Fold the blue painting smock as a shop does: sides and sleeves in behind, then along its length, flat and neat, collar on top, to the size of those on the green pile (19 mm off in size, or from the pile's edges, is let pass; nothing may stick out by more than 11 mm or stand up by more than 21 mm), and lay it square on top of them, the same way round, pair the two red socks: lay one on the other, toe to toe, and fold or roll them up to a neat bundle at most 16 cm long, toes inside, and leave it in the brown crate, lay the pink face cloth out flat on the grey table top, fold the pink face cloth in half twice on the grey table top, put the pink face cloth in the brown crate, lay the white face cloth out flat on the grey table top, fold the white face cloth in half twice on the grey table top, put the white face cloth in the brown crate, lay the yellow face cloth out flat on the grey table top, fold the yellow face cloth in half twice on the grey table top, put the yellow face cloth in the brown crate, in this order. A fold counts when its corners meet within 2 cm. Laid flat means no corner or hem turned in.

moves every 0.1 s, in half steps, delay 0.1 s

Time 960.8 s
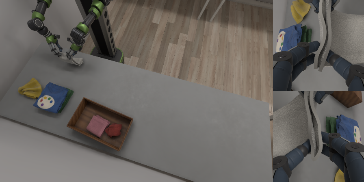C570 R342721407534560427480429432003t500487648i512507648m488508648e328659520 L364721400432560458520571568003t500513647i512494647m488492648e437659488

R489528468504500499500 L491528468
R491526470 L491526470504500499500
R491526470504500499500 L491526470
R491526470504500499500 L491526470504500499500
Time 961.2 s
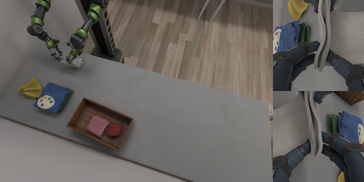C570 R340727400534562429480431430003t500487648i512507648m488508648e327660510 L362727393432561459521569570003t500513647i512494647m488492648e432660479

R489524468504500499500 L491526468505500497500
R489524468506500499500 L489524468507500497500
R489524468506500499500 L491524468
R491524470506500499500 L491524470504500499500
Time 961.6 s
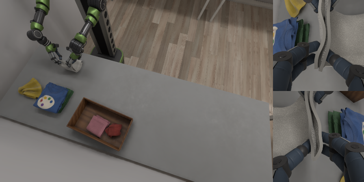C570 R338732395535563431479433429003t500487648i512507648m488508648e326660503 L361732388433563461521567571003t500513647i512494647m488492648e430660472

R491522470504500499500 L491522470504500499500
R492516474504500499500 L492516474505498497500
R494512479504500499500 L494512477505498497500
R495508481 L495508481504500499500
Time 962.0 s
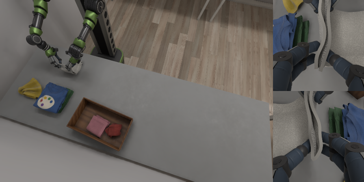C570 R337736389536565433479436427003t500487648i512507648m488508648e325658494 L359736382434565463522565573002t500513647i512494647m488492648e426658464

R495508481504500499500 L495506481504500499500
R493506481 L495508483504500499500
R495506483504502499500 L495508483
R496504489 L496504489
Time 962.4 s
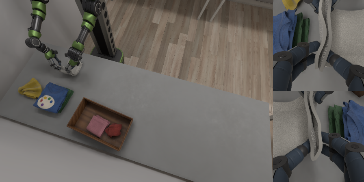C570 R336738385536566434478437425003t500487648i512507648m488507648e324657488 L358738379434566464522562575002t500513647i512495647m488492648e424657459

hold
L500498500
hold
hold
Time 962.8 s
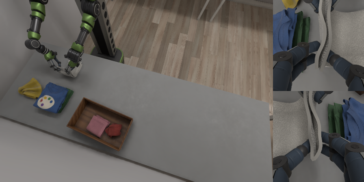C570 R335739384536567435478438424003t500487648i512507648m488508648e323656486 L357739377434567465522562575002t500513647i512495647m488492648e423656456

R506482515498500502500 L506482515
R508466526496500501500 L509466528498500502500
R512454537496500501500 L512456539496500501500
R513452541494500501500 L511452541494500501500t500489496m500508497
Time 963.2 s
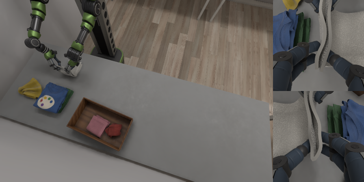C570 R336736385535566434478438425003t500487648i512507648m488508648e324657489 L358736379434567465522562575002t500513647i512495647m488492648e424657460

R513452541494500501500t500513495i500491496m500492496 L511452541494500501500t500488495i500508497
R512454539494500501500 L512452539493500503500t500487494m500509496
R512452537496498501500t500512495 L510452536t500488495m500508497
R512454537496498501500 L510452536495500503500t500487494m500509496
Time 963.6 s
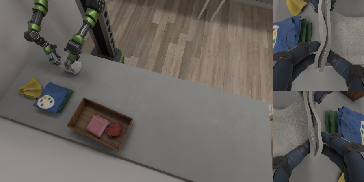C570 R338726393535564432479435427003t500487648i512507648m488508648e326660503 L360726387434564462522565572002t500513647i512495647m488492647e430660473

R512454539496500501500m500492497 L512454539496500501500t500490496i500506497m500507497
R512456539494500501500 L511458541496500501500
R511456541 L511458541496500501500
R512458539496500501500 L512458539495500503500
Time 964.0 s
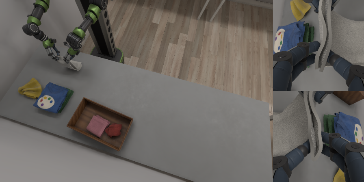C570 R340719399534563431479433429003t500487647i512507648m488508648e327660510 L362719392434563460521567571002t500513647i512494647m488492647e433660479

R512458539496500501500 L512458539
R514458539 L512458539496502501500
R514458539496500499500 L512458539
R514458539496500499500 L514458539496500501500
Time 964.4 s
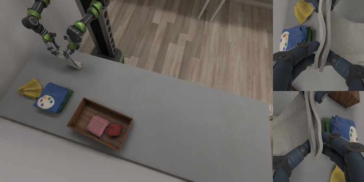C570 R342712406534562429480431430003t500487647i512507648m488508648e328660519 L364712399433562459520569569003t500513647i512494647m488492647e437660487

R511458541496500501500 L512458539
R511458541496500501500 L511458541496500501500
R512458539496500501500 L511458541
R512460539 L513458541496500501500
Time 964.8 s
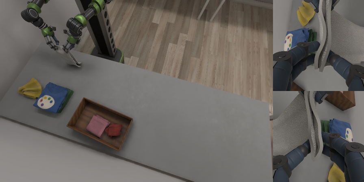C570 R344703413533560427480429432003t500487647i512507648m488508648e328658529 L366703407433560457520571568003t500513647i512494647m488492647e441658495

R515466545 L515464545
R516472549498498500500 L516472549
R517474554 L515476551
R517476554t500511496 L517476554
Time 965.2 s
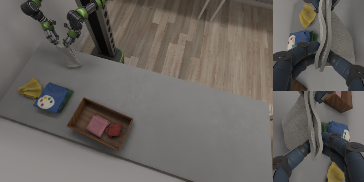C570 R346698420533560427481428433003t500487647i512508648m488508648e328657535 L368698414433559456520572567003t500513647i512494647m488492647e445657501

R517476556 L517476556
R515478553 L517478556
R515478553 L515478553
R515480553 L515480553
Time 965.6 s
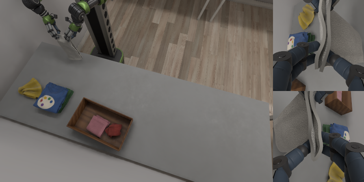C570 R349694430534559427481428433003t500487647i512508648m488508648e327653545 L371694423433559456520572567003t500513647i512494647m488492647e451653509

R515486553 L515486551502502500500
R515494551502500498500 L515494551
R516502549504500499500 L516500549504500501500
R516504549504500499500 L516504549504500501500
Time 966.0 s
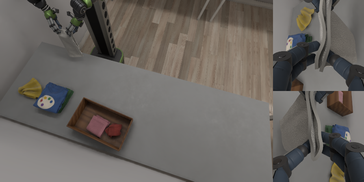C570 R351691439534559427481428433003t500487647i512508648m488508648e325649554 L374691433432560457520571567003t500513647i512494647m488492647e458649515

R516504549504500499500 L516504549504500499500
R516502549 L516504549504500499500
R514504549504500499500 L514504549504500499500
R514506549504500499500 L514506547504500499500
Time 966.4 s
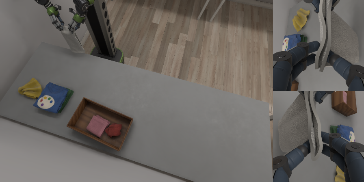C570 R354692448534561428480430431003t500487647i512508648m488508648e320645561 L377692442433561458520570569003t500513647i512494647m488492647e466645519

R512512539507500497500 L512512539506502499500
R509520528509500495500 L509520528509502497500
R507526519511500496500 L506526521511500498500
R505528517511500496500 L505528517511500496500
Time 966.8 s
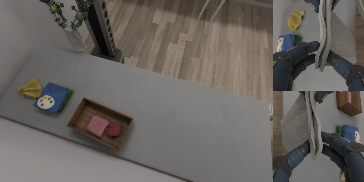C570 R356694456535563431479433429003t500487647i512507648m488508648e315641566 L379694449433563461521567571003t500513647i512494647m488492647e472641520

R505528517511500498500 L505528517511500496500
R505526517511500498500 L505526517511500496500
R504518513 L504518513
L501508506504500499500
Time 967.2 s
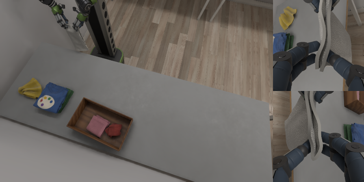C570 R357700459536567435478439424003t500487647i512507648m488508648e314641565 L380700453435567465523561576002t500513647i512494647m488492647e472641519

hold
hold
L500500498
hold
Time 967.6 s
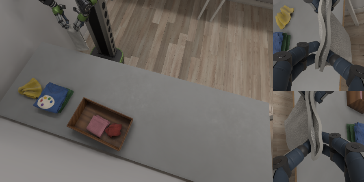C570 R358700460536568436478439424003t500487647i512507648m488508648e314641565 L380700453435568466523560577002t500513647i512494647m488492647e472641519

hold
hold
R498500498
L500500498
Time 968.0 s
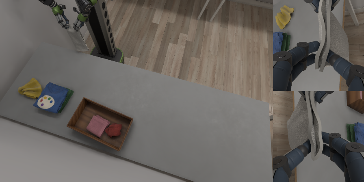C570 R358700460536568436478439424003t500487647i512507648m488508648e314641565 L380700453435568466523560577002t500513647i512494647m488492647e472641520

hold
hold
hold
R500504500 L500504498
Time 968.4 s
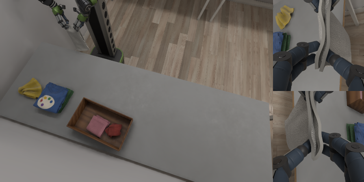C570 R357700460536568436478439424003t500487647i512507648m488508648e315641565 L380700453435568466523560577002t500513647i512494647m488492647e472641520

R500516500e502518498 L500518498e500518502
R500534500e502538498 L500536500e500536500
R500552498e504552499 L500552500e500550500
R500562498e502554498 L500560500e500552500
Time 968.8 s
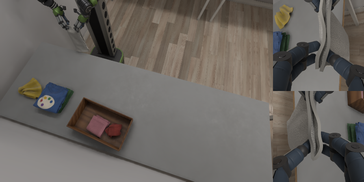C570 R357703460536568436478440424003t500487647i512507648m488508648e315644565 L380703453435568466523560577002t500513647i512494647m488492647e472644520

R500562500e502552498 L500560500e498552500
R500556500e502552500 L500556500e500552500
R500548500e502552500 L500550500e500552500
R500538500e502552500 L500538500e500550502
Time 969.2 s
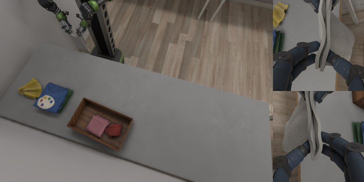C570 R357714460536568436478439424003t500487647i512507648m488508648e315654565 L380714453435568466523560577002t500513647i512494647m488492647e472654519

R500522500e502534500 L500522500e500534502
hold
hold
hold
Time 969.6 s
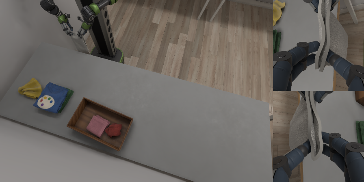C570 R357719460536568436478440424003t500487647i512507648m488508648e315660565 L380719453435568466523560577002t500513647i512494647m488492647e472660520

hold
hold
R500516500507500497500 L500514498506500499500
R500530498513500496500 L498528498511500498500
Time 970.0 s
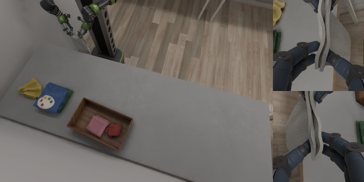C570 R357719460536568436478440423003t500487647i512507648m488508648e315661565 L380719453435568466523560577002t500513647i512494647m488492647e471661520

R498538498515500494500 L498540498515500496500
R498540498517500495500i500491497 L498542498517500495500m500507498
R498542498517500495500 L501542496517500495500
R500542498517500495500 L500540498517500495500
